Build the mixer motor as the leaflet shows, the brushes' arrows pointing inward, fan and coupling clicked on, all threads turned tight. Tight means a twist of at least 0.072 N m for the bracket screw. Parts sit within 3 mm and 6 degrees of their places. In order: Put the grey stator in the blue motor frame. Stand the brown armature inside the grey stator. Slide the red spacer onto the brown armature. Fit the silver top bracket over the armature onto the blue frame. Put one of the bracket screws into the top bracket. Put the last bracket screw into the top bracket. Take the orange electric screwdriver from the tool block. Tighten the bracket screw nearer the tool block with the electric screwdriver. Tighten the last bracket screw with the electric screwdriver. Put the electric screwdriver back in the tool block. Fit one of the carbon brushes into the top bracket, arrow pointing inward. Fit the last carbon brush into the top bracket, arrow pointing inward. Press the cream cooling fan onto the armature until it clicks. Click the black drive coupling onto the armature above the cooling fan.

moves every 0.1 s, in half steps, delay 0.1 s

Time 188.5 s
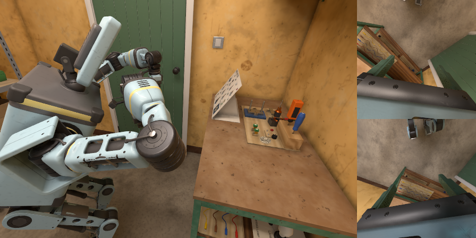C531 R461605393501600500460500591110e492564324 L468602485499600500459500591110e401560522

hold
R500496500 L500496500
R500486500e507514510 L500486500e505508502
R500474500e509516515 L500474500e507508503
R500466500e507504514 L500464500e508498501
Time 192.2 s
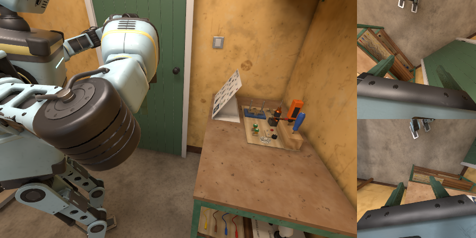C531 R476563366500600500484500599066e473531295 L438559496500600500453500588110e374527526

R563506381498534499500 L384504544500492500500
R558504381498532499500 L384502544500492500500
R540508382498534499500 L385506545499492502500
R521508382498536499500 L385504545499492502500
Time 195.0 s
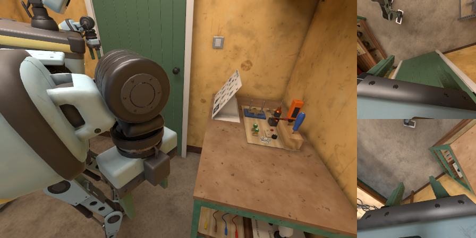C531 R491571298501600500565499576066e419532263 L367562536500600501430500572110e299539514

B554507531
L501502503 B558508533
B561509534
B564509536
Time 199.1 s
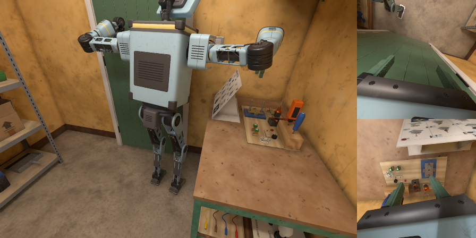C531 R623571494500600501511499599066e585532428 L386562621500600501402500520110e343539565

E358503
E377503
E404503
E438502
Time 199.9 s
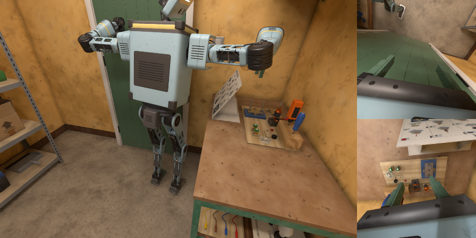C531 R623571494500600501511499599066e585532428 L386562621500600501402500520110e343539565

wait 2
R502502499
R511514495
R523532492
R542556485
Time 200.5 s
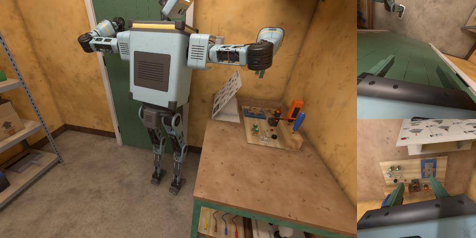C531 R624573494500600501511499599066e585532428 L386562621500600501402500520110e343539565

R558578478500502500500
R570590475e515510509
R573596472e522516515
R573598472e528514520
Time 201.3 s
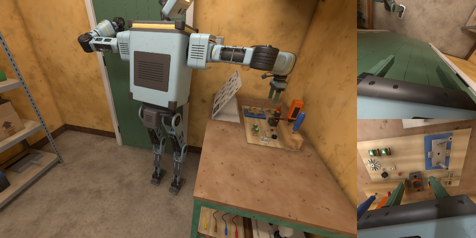C531 R652610484500600500513500599066e595536435 L386563621500600501402500520110e343539565

R566584476e544522548
R551564482
R532540489499502498500
R515518496
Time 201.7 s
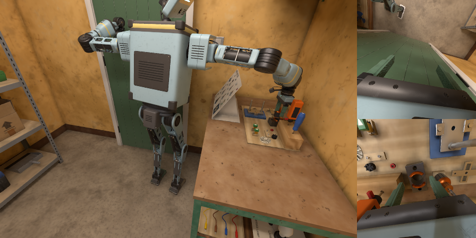C531 R666629478499600500514500599066e604540446 L386562621500600500402500520110e343539565

hold
hold
hold
R500512500
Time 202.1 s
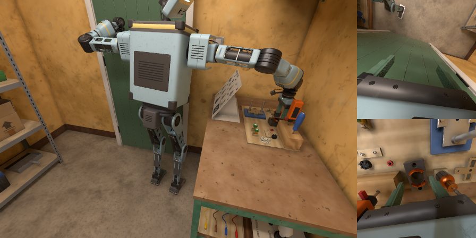C531 R667631478500600500514500599066e606541448 L386562621500600501402500520110e343539565

R502526501
R502544501
R502560501
R502558499501500498500
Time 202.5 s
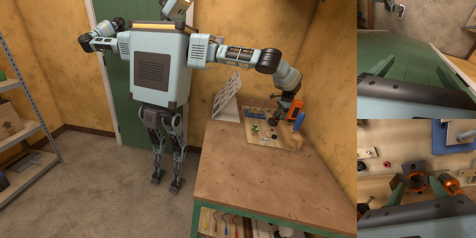C531 R668638478499600500514500599066e608542450 L386562621500600501402500520110e343539565

R502546499
R500526500500500500500
R500510500
R500504500
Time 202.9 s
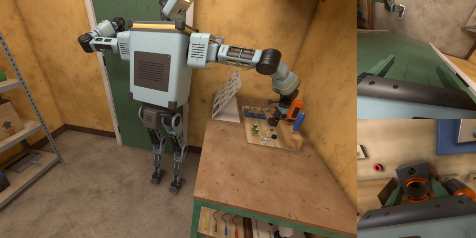C531 R668647478500600500514500599066e611544456 L386562621500600501402500520110e343539565

hold
hold
R500498500500500500460
R500498500500500500460
R500500500500500500460
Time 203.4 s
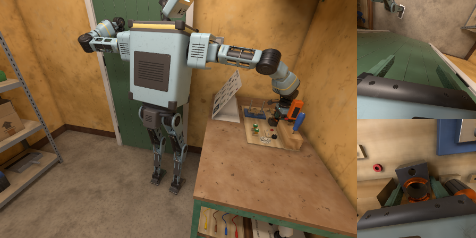C531 R668647478500600500514500599066e611544457 L386562621500600501402500520110e343539565

R500500500500500500490
R500500500500500500490
R500500500500500500490
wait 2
R500486500
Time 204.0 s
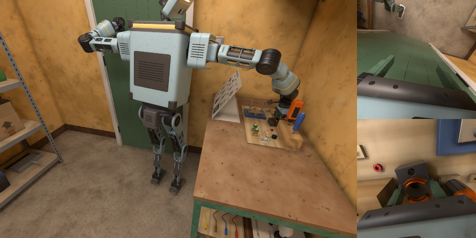C531 R668647478500600500514500599058e611544457 L386562621500600501402500520110e343539565

R500468500
R499436502
R495406505
R490392515
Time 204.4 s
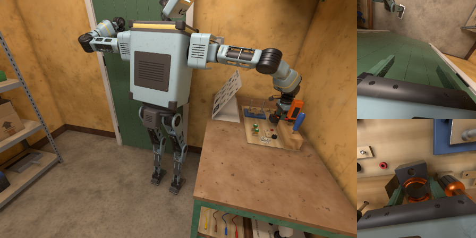C531 R668638478500600500514500599058e609542452 L387562621500600501402500520110e343539565

R484392527500502500500
R476394542500504500500
R469402554500506500500
R458430567502506499500e494498491
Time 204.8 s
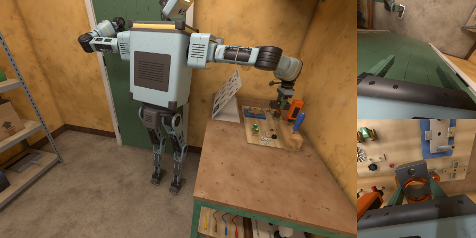C531 R664615485500600500516500599058e603537444 L386562621500600501402500520110e343539565

R451464579502506499500
R446498585501508502500
R448522584501508502500
R459524565
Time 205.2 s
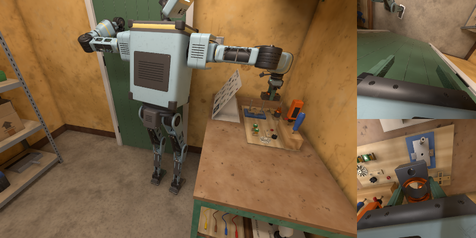C531 R653611502500600500522500597058e603537444 L386562621500600501402500520110e343539565

R473514540500502500500
R488502518
R495496505
hold
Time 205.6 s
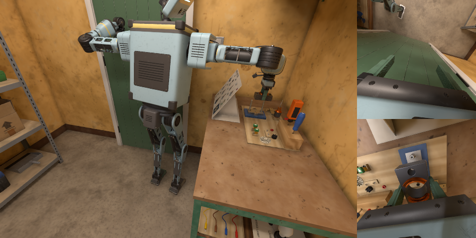C531 R648615510500600500524500597058e606538448 L386562621500600501402500520110e343539565

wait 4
R492498502500502500500
R485500504499504498500
R481502505
R481502507
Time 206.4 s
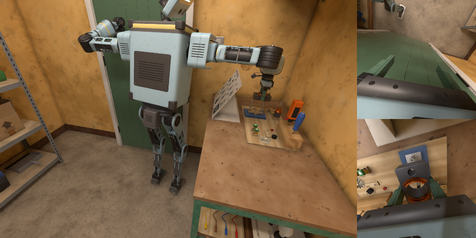C531 R646615510501600500525500597058e606537448 L386562621500600501402500520110e343539565

R485502506
R490500503
R494498502
R496500501
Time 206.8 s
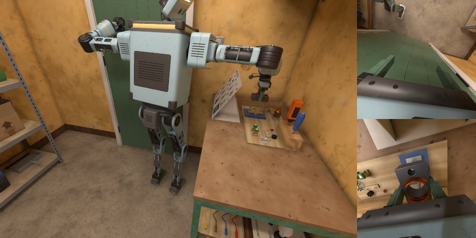C531 R644617511501600500525500597058e606537448 L386562621500600501402500520110e343539565

R498506501
R498514501
R500512500
R500508500
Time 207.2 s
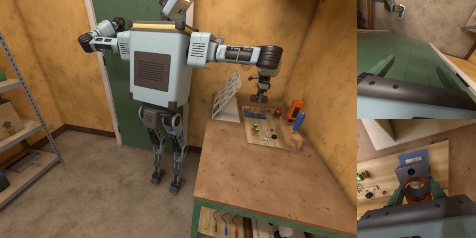C531 R643620512501600500525500597058e606538449 L386562621500600501402500520110e343539565

R500504500
R498504501
R498500501
hold
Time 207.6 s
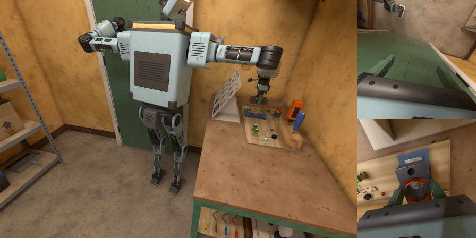C531 R643623512501600500525500597058e607538450 L386562621500600501402500520110e343539565

R500494500
hold
R500496500
R498506501
R498520501
R500532500
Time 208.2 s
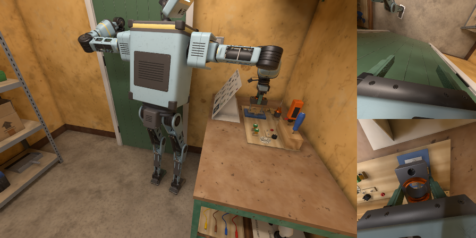C531 R644624512501600500525500597058e607538450 L386562621500600501402500520110e343539565

R500538500
R498534501
R498528499
R500518500
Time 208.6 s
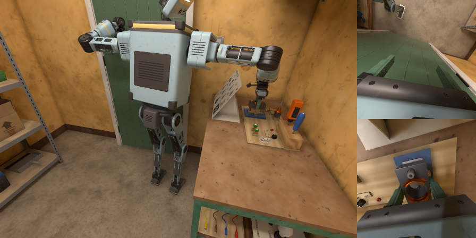C531 R643633512501600500525500597058e610539453 L386562621500600501402500520110e343539565

R500510500
R498504501
R498500499
hold
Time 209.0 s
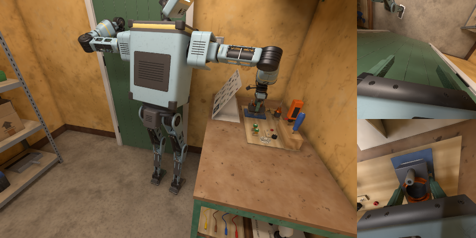C531 R644637512501600500525500597058e611540455 L386562621500600501402500520110e343539565

R500496500
R500496500500500500500
hold
R500502500500500500514
hold
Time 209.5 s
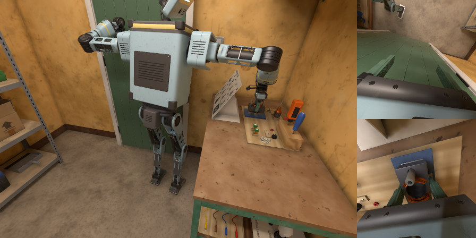C531 R643637512501600500525500597058e611540455 L386562621500600501402500520110e343539565

hold
hold
R500498500
R500486500
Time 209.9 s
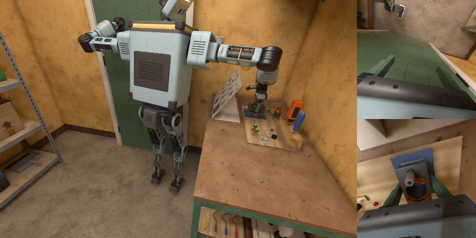C531 R644637512500600500525500597072e611540455 L386563621500600501402500520110e343539565

R500468500e489498480
R501444498
R507424496500500500472
R524416490
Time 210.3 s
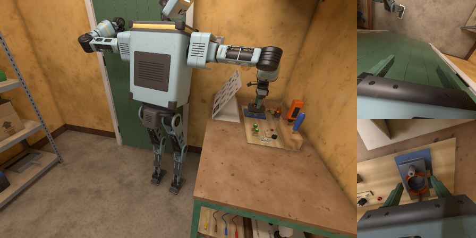C531 R644628511501600500526500597072e609540452 L386562621500600501402500520110e343539565

R546422480
R572440467
R591456460
R598472456
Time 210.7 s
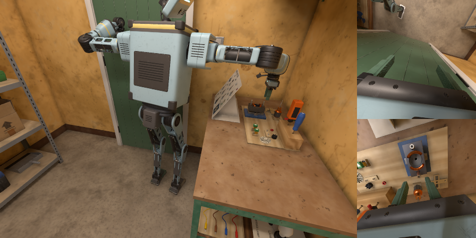C531 R656612505500600500526500597044e606538449 L386563621500600501402500520110e343539565

R592482457
R570490469
R544494480
R520498491
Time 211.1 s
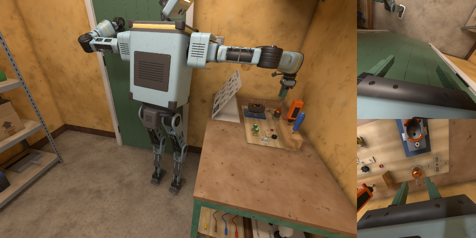C531 R673609497500600500526500597044e610539454 L386562621500600501402500520110e343539565

hold
hold
R502510499
R502522499
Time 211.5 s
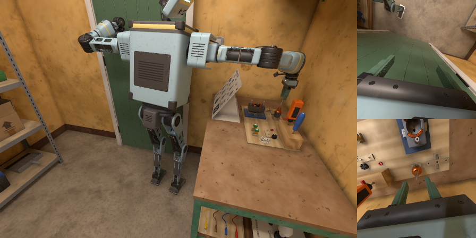C531 R675609497500600500526500597044e611539456 L386562621500600501402500520110e343539565

R502542499
R502560499
R501568502
R500566500
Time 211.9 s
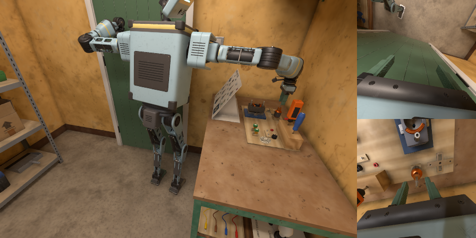C531 R675619497500600500526500597044e612540458 L386562621500600501402500520110e343539565

R500554500
R500538500
R500522500
hold
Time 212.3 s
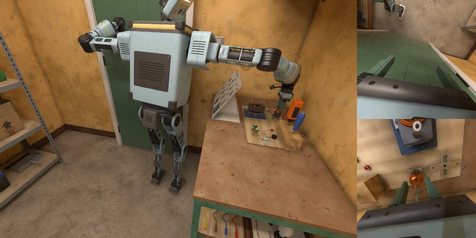C531 R675630497500600500525500597044e614543462 L386562621500600501402500520110e343539565

R500502500
R500500500500500500460
R500500500500500500460
R500500500500500500463
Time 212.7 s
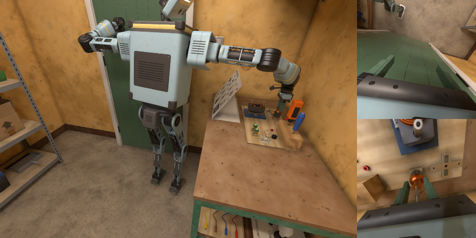C531 R675631497500600500526500597030e614543462 L386562621500600501402500520110e343539565

R500500500
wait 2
R500494500
R500484500
R500470500
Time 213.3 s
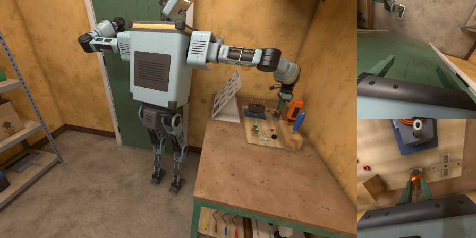C531 R675630497500600500525500597021e614543462 L386562621500600501402500520110e343539565

R498458501
R494450502
R489442505
R473432513
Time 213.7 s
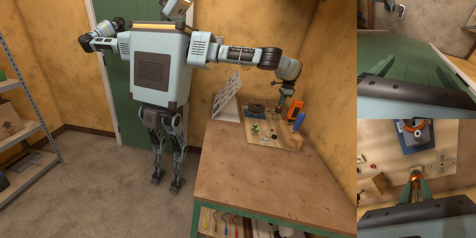C531 R675621497500600500526500597021e613541459 L386562621500600501402500520110e343539565

R452426523
R437422529
R426424534
R417444538e477494467
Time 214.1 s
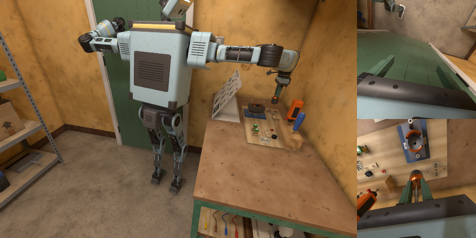C531 R664605502501600500526500597021e608536451 L386562621500600501402500520110e343539565

R414470541
R425504536
R441528526
R463532518
